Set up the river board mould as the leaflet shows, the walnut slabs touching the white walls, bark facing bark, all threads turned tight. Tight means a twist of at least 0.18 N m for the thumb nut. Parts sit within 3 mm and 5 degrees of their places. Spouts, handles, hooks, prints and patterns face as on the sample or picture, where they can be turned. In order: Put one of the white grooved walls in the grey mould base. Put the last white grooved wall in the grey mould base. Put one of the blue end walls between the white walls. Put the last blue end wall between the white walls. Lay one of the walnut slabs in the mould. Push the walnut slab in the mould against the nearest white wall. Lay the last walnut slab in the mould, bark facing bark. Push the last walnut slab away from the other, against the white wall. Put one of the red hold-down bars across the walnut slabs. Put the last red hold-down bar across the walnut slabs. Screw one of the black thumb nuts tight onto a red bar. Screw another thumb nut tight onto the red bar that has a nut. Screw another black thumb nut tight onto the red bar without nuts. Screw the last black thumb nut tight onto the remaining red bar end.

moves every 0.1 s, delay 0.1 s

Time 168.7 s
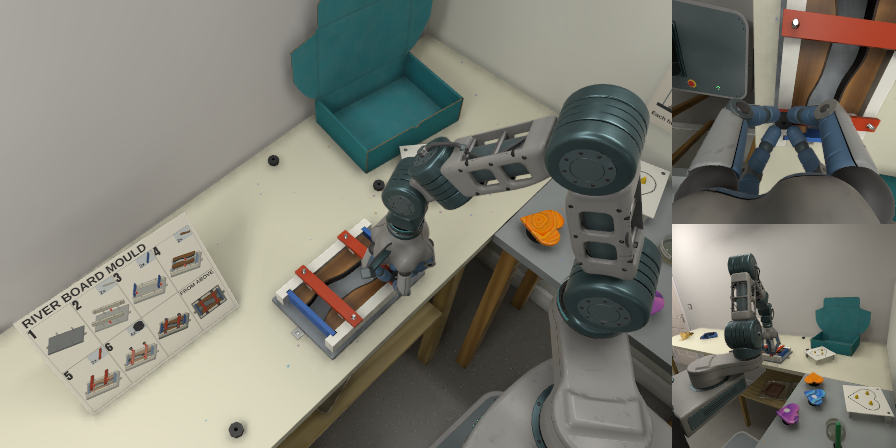C556 R530745386500600500493500600020t500480657i519500656m500519656r481500656e576629363

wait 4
R500501500
Rt500503499
hold
hold
R500501500500508500500
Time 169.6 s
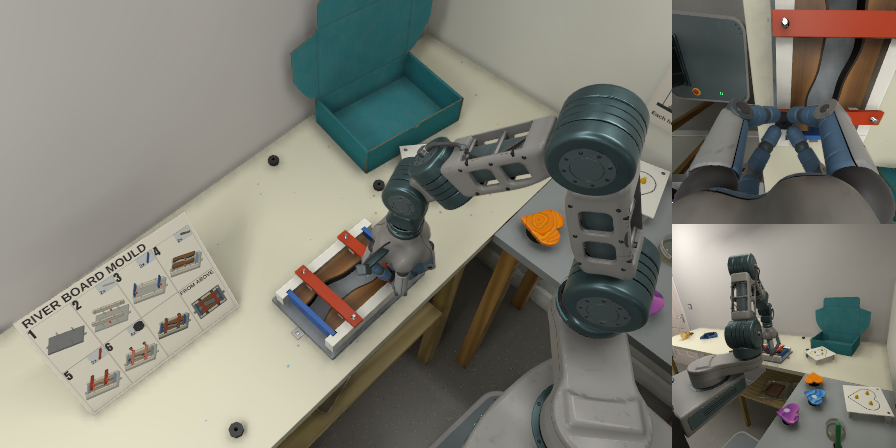C556 R530745386500600500500500600019t500480656i519500656m500518656r481500656e576628363

R500501500500515500500
R500501500500512500500
hold
hold
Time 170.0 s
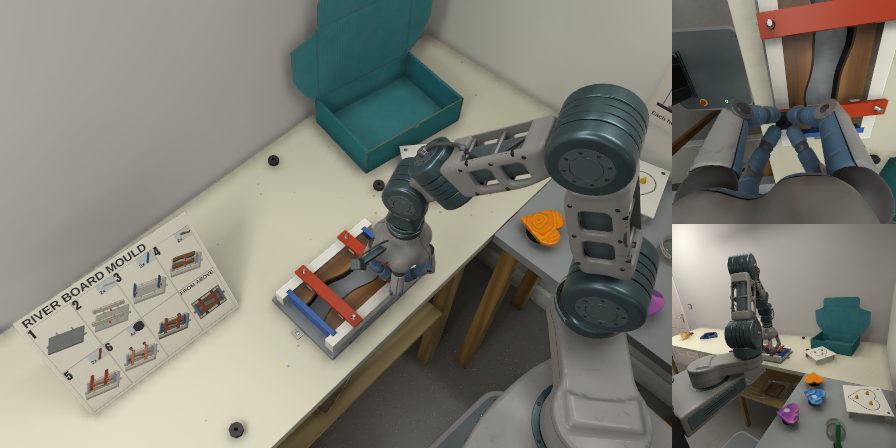C556 R530745385499600500513500599019t500481656i519500656m500518656r481500656e576628363

R500501500500502500500t500501499i497500499m500498499r504500498
Ri499500500m500499500r501500500
Rt500499500i501500500m500501500r499500500
Rt500497500i503500500m500503500r497500500
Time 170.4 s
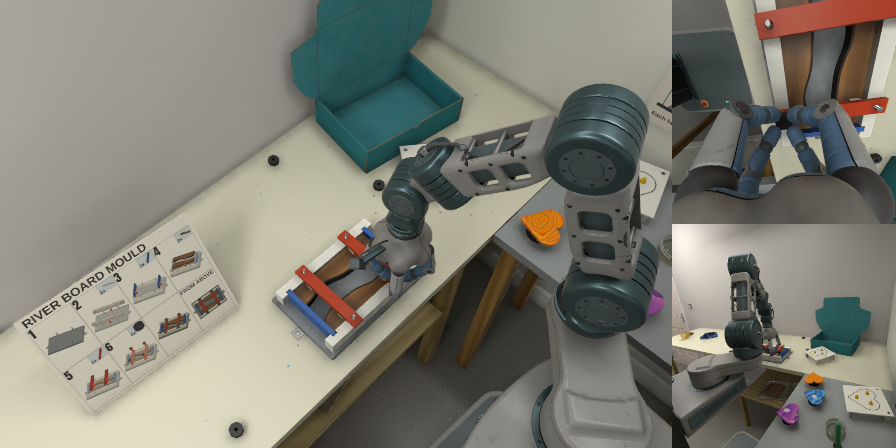C556 R530745385499600500515500599020t500480656i519500656m500519656r481500657e576628363

Rt500495500i505500500m500505500r495500500
Rt500490501i511500501m500511501r489500501
Ri509500501
R500500500500492500500
R500500500500472500500
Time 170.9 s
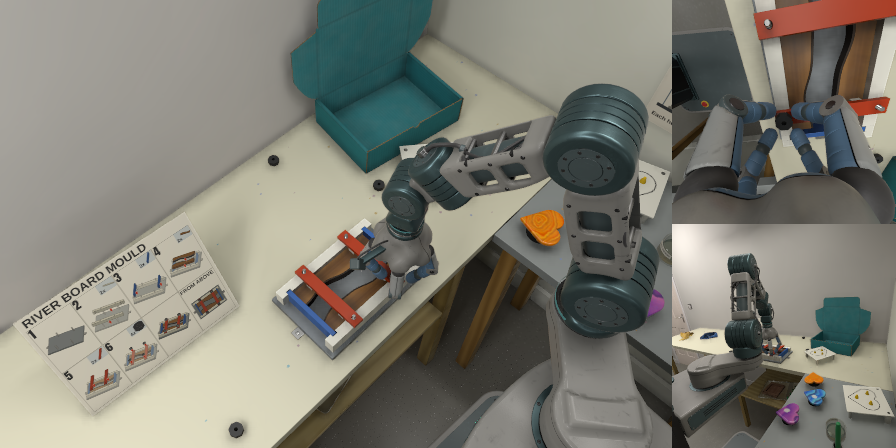C556 R530745385500600500515500599038t500471657i528500657m500528657r472500657e576628363

R500500500500455500500
R500500500500448500500
R500500500500447500500
R500500500500447500500
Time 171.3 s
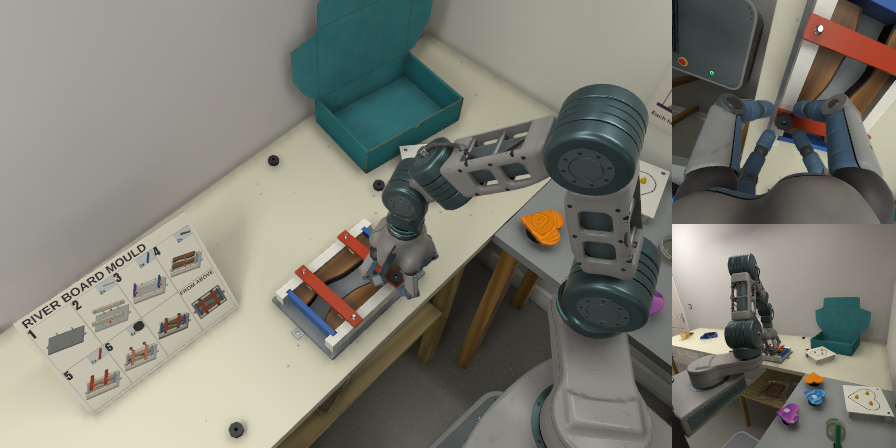C556 R530745385500600500460500592042t500469657i530500657m500531657r469500658e576629364

R500500500500447500500
R500500500500447500500
R500500500500447500500
R500500500500447500500
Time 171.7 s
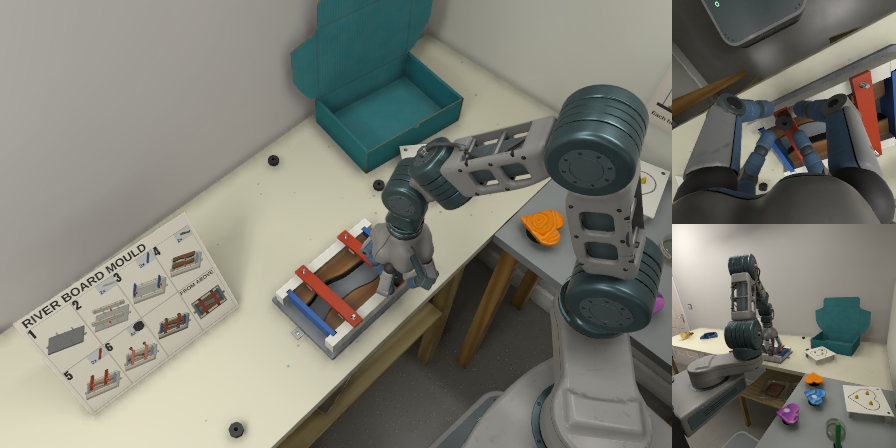C556 R530745385500600500407500537042t500469657i530500657m500531657r469500658e577629364

R500500500500447500500
R500500500501447500500
R500500500501447501500
R500500500500447500500e504503500
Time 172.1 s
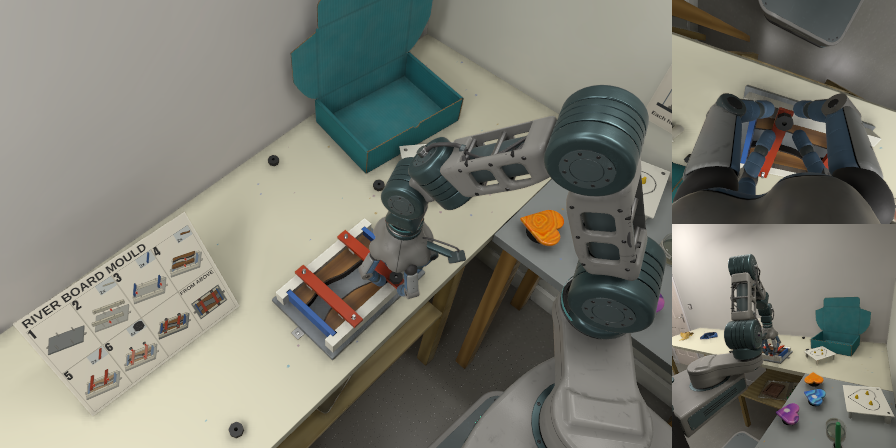C556 R530745385500600500408500460042t500469657i530500657m500531657r469500658e577629364

R500500500500447500500
R500500500500448500500
R499500500500448500500
R500500500500447500500
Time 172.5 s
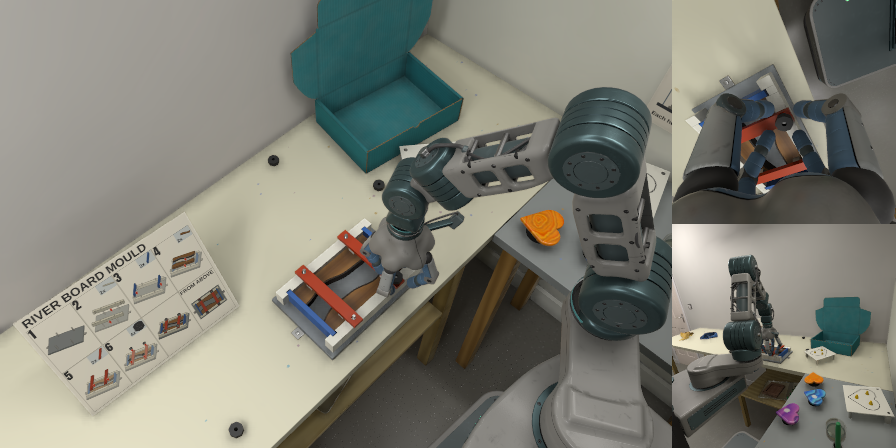C556 R530745385500600500463500407042t500469657i530500657m500531657r469500658e578630364

R500500500500447500500t500509500i491500500m500491500r510500500
R500500500500447501500t500511500i489500500m500488500r512500500
R500500500500455501500t500508500i492500500m500492500r509500500
R501500500500475500500t500504498i493500497m500493497r508500497
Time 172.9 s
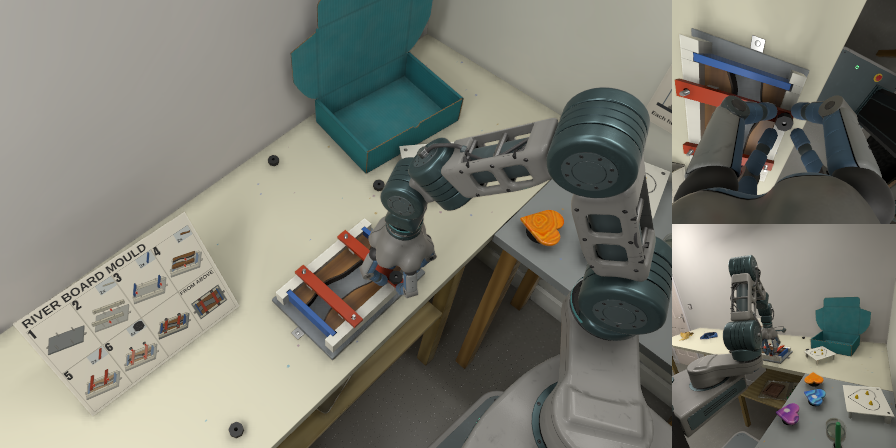C556 R530745385500600499540500408029t500476657i524500657m500524658r476500658e578630364

Rt500510495i484500492m500484492r517500492
Rt500516492i476500487m500475486r525500486
Rt500511495i482500491m500481491r519500490
Rt500511495i481500490m500481490r520500489
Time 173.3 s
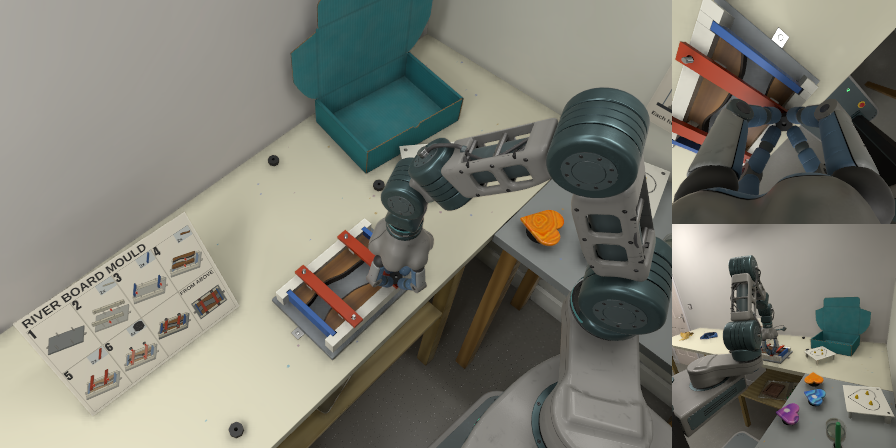C556 R530745385500600499559500419018t500482655i518500656m500519656r481500657e578630364

R500500500500501500500t500514493i478500487m500477486r524500485
R500500500500513500500t500516492i475500485m500474484r527500483
R500500500500528500500
R500500500500537500500
R500500500500539500500t500515492
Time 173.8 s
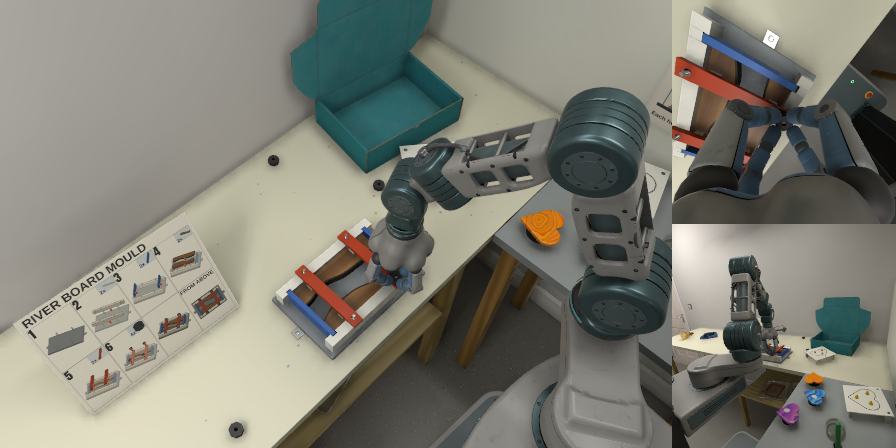C556 R530745385500600499548500412018t500482656i518500656m500519656r481500656e578630364

R500500500500493500500
hold
R500500500500490500500
hold
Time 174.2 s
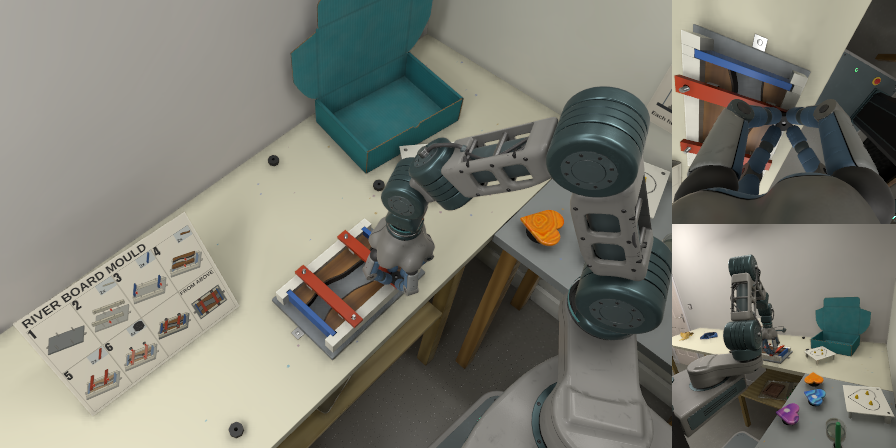C556 R530745385500600499535500407017t500482655i518500655m500518656r482500656e577630364

hold
R500500500500516500500
R500500500500529500500
R500500500500523500500
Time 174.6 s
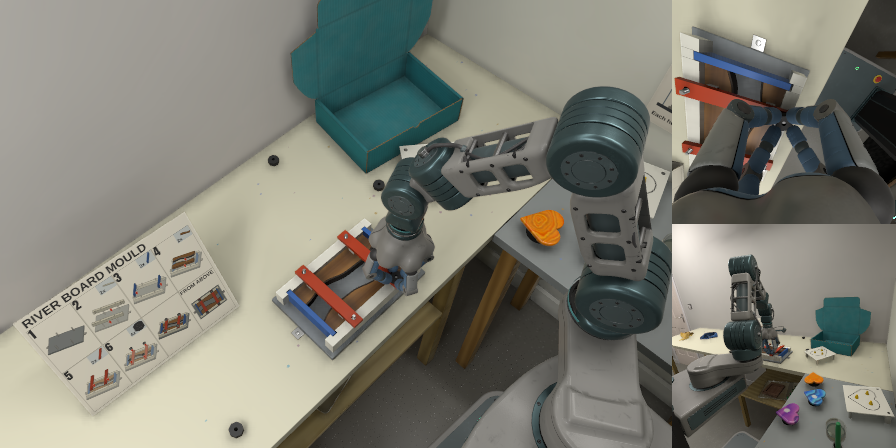C556 R530745385500600500526500403017t500482655i518500655m500518656r482500656e577630364

hold
Rt500514493i477500487m500476486r524500486
Rt500510495i483500491m500482490r519500490
Rt500506497i489500495m500488494r512500494
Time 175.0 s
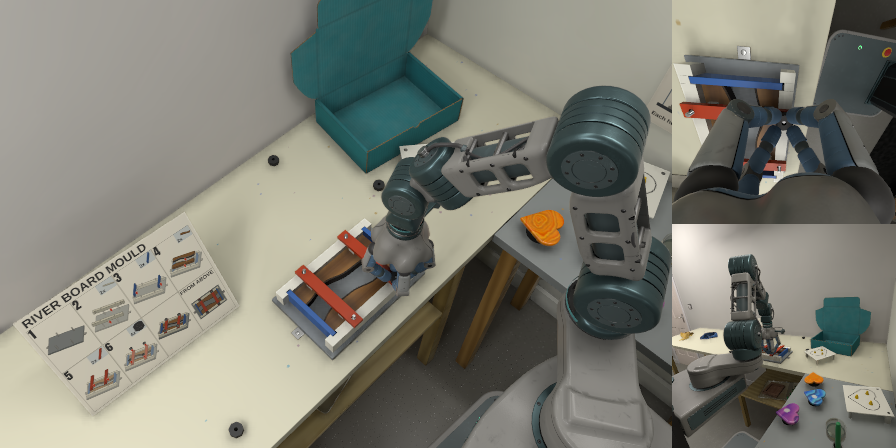C556 R530745385500600500508500400017t500482655i518500656m500518656r481500656e577629364

Rt500502499i496500498m500496498r504500498
R500500500t500499500i501500500m500501500r499500500
Rt500498500i503500500m500503500r498500500
R500498500t500496500i504500500m500504500r496500500
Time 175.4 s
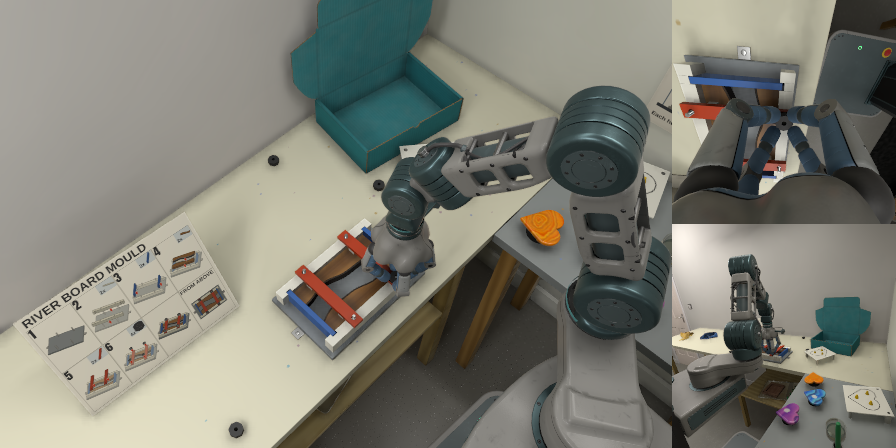C556 R530745385500600500507500400021t500480656i520500656m500521657r479500657e577629364

R502490503500502501500t500492500i507500500m500507500r493500499
R505483509502503502500t500496501i504500501m500503501r496500500
R512485521506506504500r499500500
R517492532510509506500r501500501
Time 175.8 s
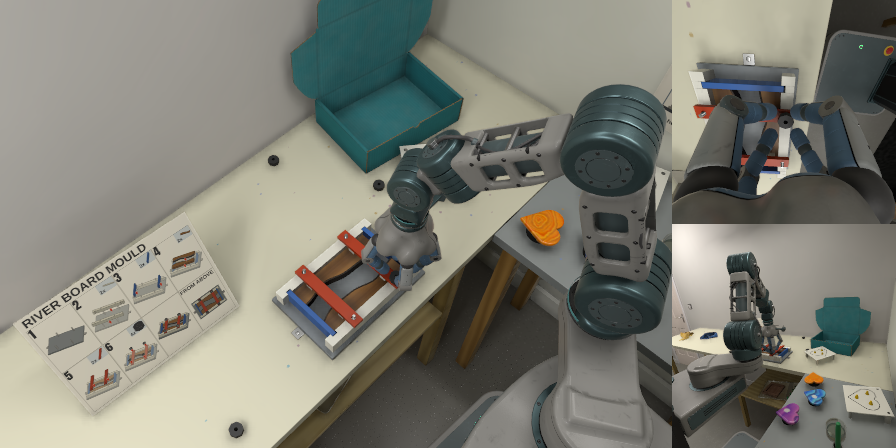C556 R531741387498600501505501400033t500474656i525500656m500526657r474500657e581628363

R518497538512510508500
R515499539513511508500
R510500540513512508500
R505500542511513507500
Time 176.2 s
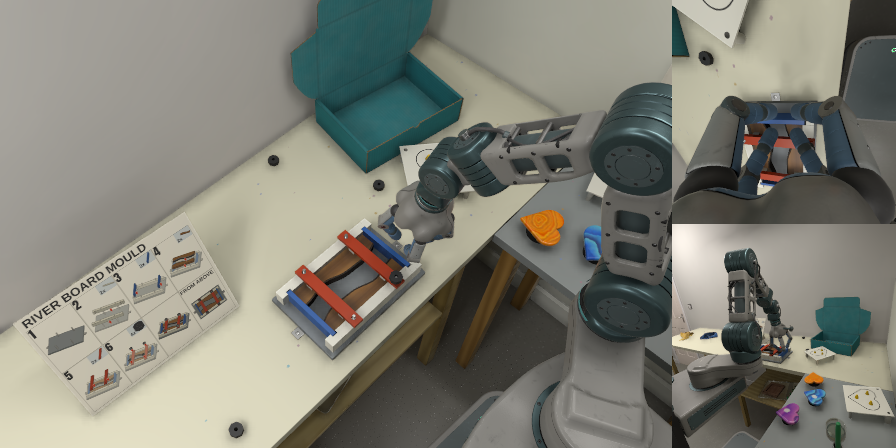C556 R537739403489598517489516402032t500475657i526500657m500525657r475500657e589627362

R501500546506514505500
R497500550500515503500
R493501548493514500500
R490500544488513498500
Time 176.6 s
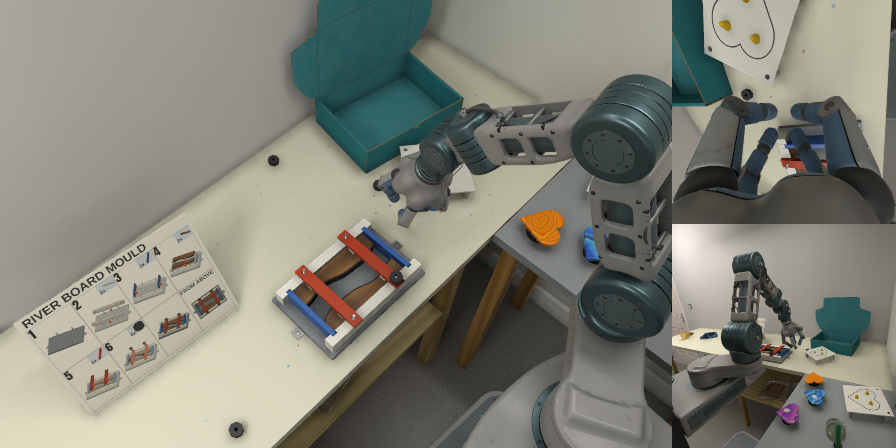C556 R537739425487595527466521408031t500475657i526500657m500525657r475500658e586629368

R485500541487512497500e476525539
R482501539487511496500
R481506536487510496500
R481511532489509496500
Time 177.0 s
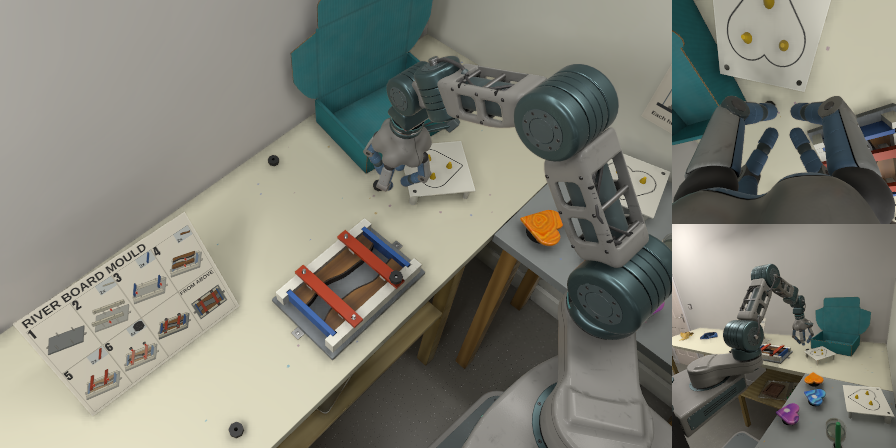C556 R532739440495599511452507412031t500475657i526500657m500525657r475500658e575639385

R488514520493507497500
R495513508
R499507502500501500500
hold
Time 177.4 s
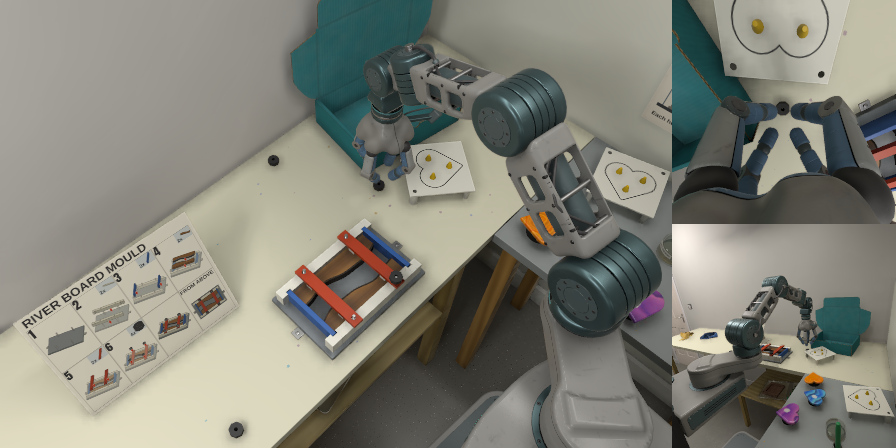C556 R526745448500600499444500417031t500475657i525500657m500525657r475500658e565651396

hold
hold
hold
hold
R499509500500498500500
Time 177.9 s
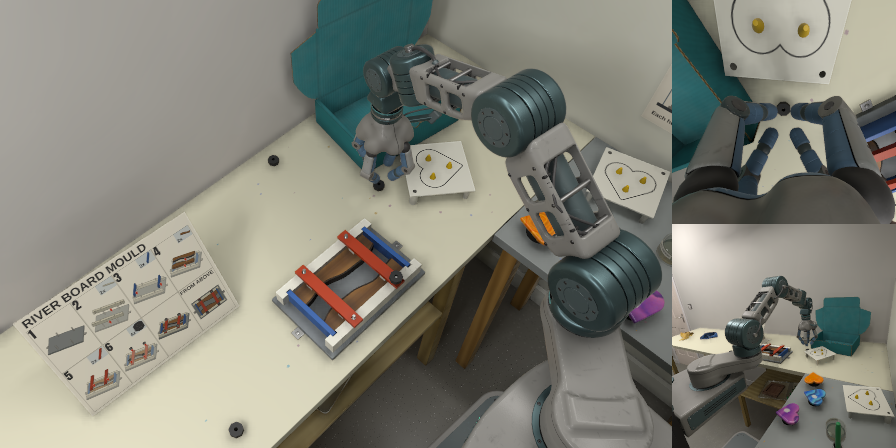C556 R526745449500600500444500417031t500475657i525500657m500525657r475500658e565651396

R498517500500496500500
R498523500
R499523500t500505500i495500500m500495500r505500500
R500519500t500510500i490500500
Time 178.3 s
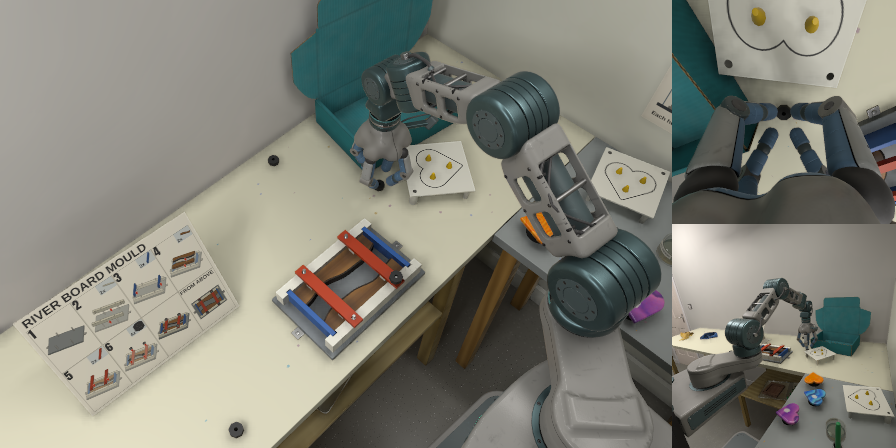C556 R525750449500600500447500415031t500475657i525500657m500525657r475500658e564654397

R500513500t500506501i496500500m500495500r505500500
Rt500504500i495500500m500495500r505500500
Rt500500499i499500499m500499499r502500499
R500503500t500508496i487500494m500488494r512500494
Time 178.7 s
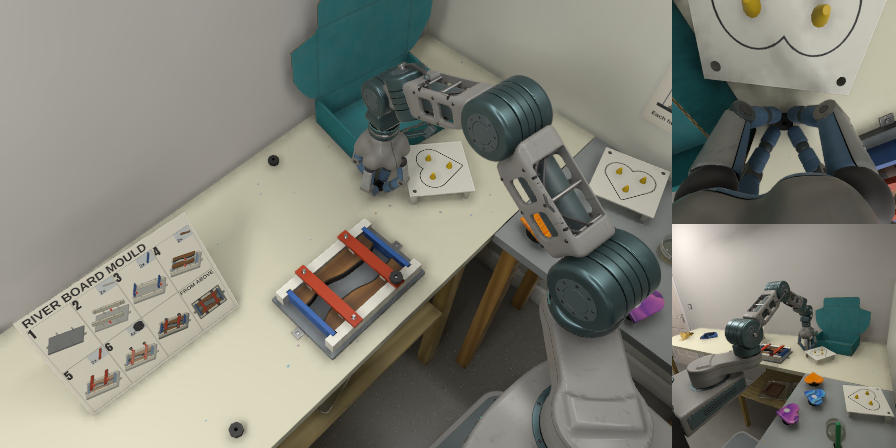C556 R525757449500600500447500415020t500482658i519500657m500521658r480500658e563656398

Rt500515492i477500487m500478487r522500487
Rt500519490i471500483m500471483r528500483
R500500499i472500483m500472483
R499492499t500514492i476500486m500476486r523500486
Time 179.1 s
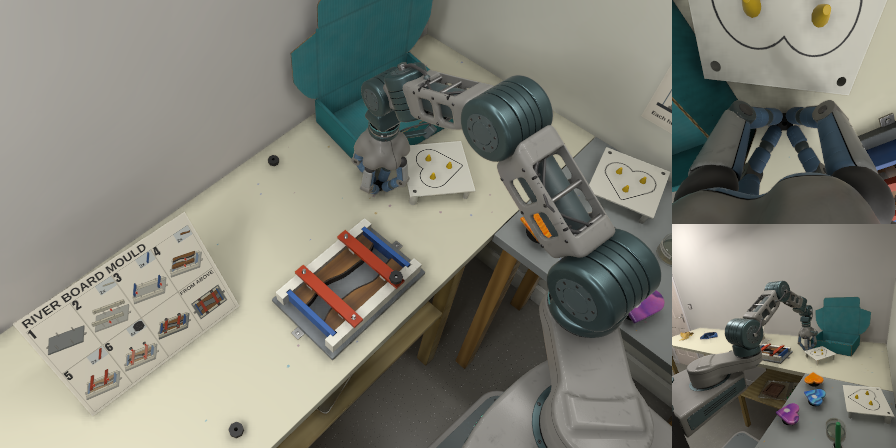C556 R525757449500600500447500415015t500484656i517500656m500519656r482500656e563656398

R498482495500498500500t500510495i482500490m500483491r517500491
R492475483500493500500t500505498i490500495m500486493r513500493
R486475472500487500500t500505497i489500494m500485492r515500492
R482482466500483500500t500506497i488500493m500483491r516500491
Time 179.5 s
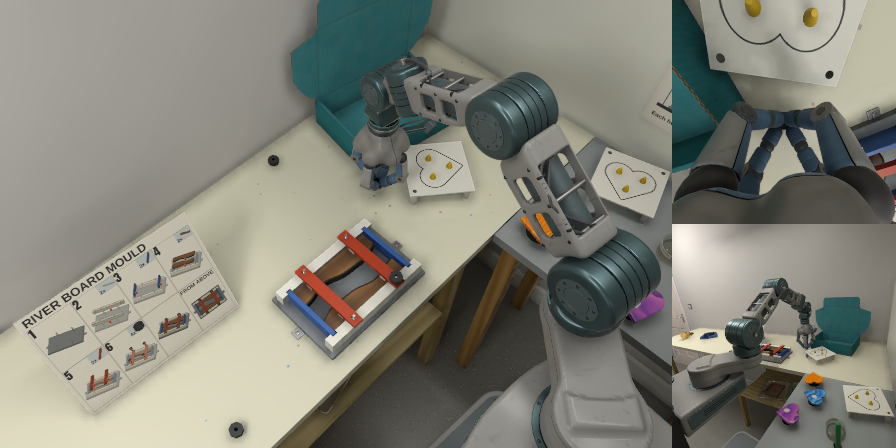C556 R525752447500600500449500414010t500488654i513500655m500517656r483500656e563652395

R482487465500482500500t500507496i486500492m500482490r517500490
R483490466500482500500
R483492467499482500500
R483492467499482500500
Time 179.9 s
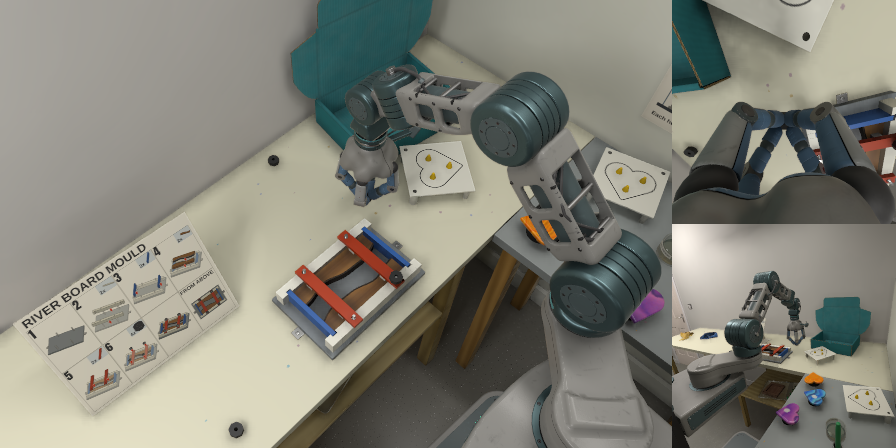C556 R517744431500600501475501403010t500488654i512500655m500517656r483500656e563644386

R483492466499482500500
R483493465500483500500
R484494467500485500500e498495484
R488499477500490500500
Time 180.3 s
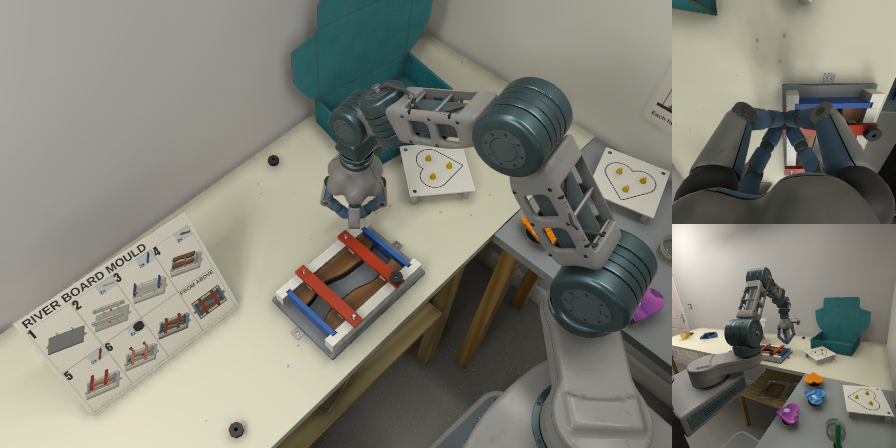C556 R511741418500600500498500400010t500488654i512500655m500517656r483500656e561640379

R494504488499493500500
R498505496499485500500
R499502499500474500500
R500500500500469500500t500508496i485500491m499480489r519500490
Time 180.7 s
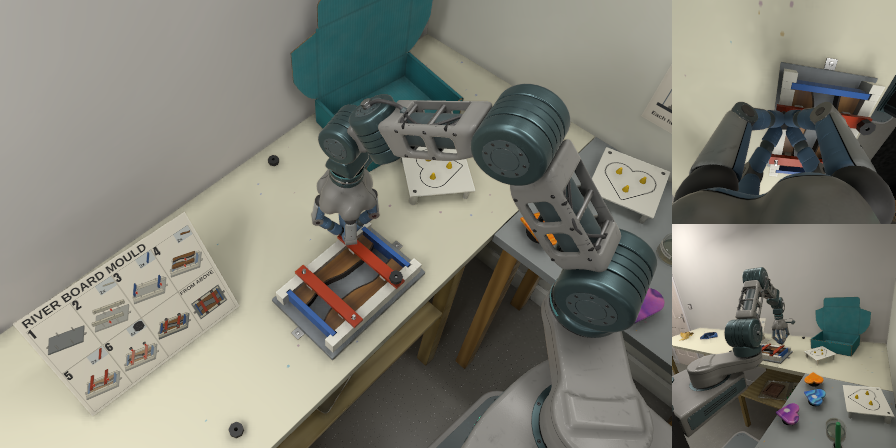C556 R507742409500600500519500402010t500488654i512500655m500517656r483500656e560640376

R500500500500471500500t500510494i482500489m499478486r521500487
R500500500500482500500t500512493i480500487m499475484r524500485
Ri479500486m499474483r525500484
R500500500500499500500t500510494i482500488m499478487r522500487
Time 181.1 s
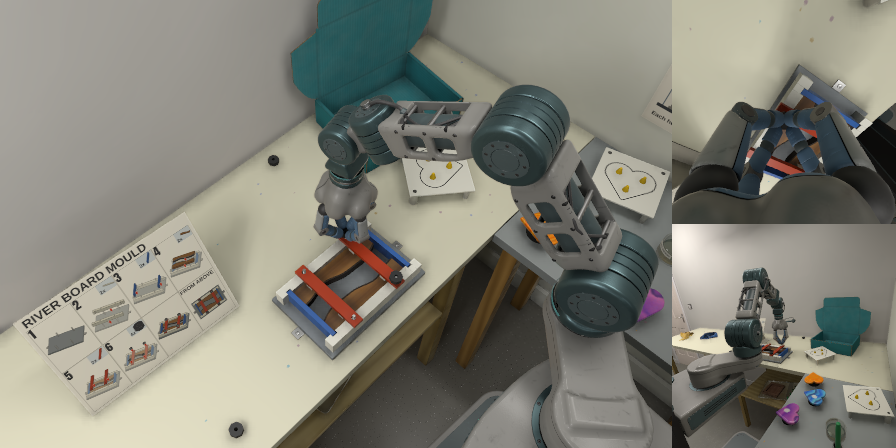C556 R507742409500600500554500416010t500488654i512500655m500517656r484500656e560640376

Rt500507496i486500492m499483491r516500491
Rm499483491
R501500500502500500500m499483490
R501500500504500499500m499482490
R500500499506500498500
